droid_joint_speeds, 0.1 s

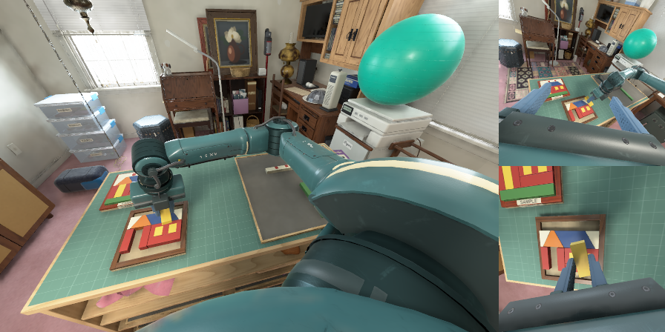R joints 79 33 -82 107 -111 86 91, 470 -81 960, 24 8 -97, -27 -95 -15, 24. L joints 50 40 -1 111 -83 86 -10, 466 191 1246, 42 -85 -33, -88 -46 8, 110. Torso joints 416. Base. Head -43 39. Camera 92 -59 1356, 57 -53 -63, -68 -73 0

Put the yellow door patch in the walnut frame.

[0.05, -0.87, -0.01, -1.16, 0.41, 0.34, 0.05, 0.87, 0.00, 0.00, 0.00, 0.00, 0.00, 0.00, 0.00, 0.00, 0.001, 0.000, 0.000, 0.00, 0.00, 0.00]
